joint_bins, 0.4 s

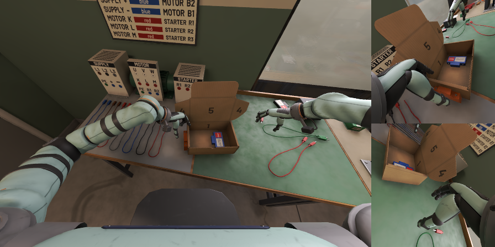R joints 67 96 -88 107 129 -33 -33, 431 -368 978, 0 0 -100, 70 72 0, 66, tips 13 0 104, 18 79 106, 3 78 105. L joints 46 39 -47 117 77 -78 60, 401 9 981, -20 -25 -95, -77 64 -1, 48, tips 13 3 105, 13 -79 107, 5 -37 62. Torso joints 314. Base. Head 0 50. Camera 100 -2 1435, 59 0 -80, 0 -100 0

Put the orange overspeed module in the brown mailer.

128 128 128 127 129 128 127 210 128 128 128 128 128 128 128 128 128 63 123 156 148 55 157 202 141 128 130 127 128 126 127 128 128 128 128 128 128 128 128 128
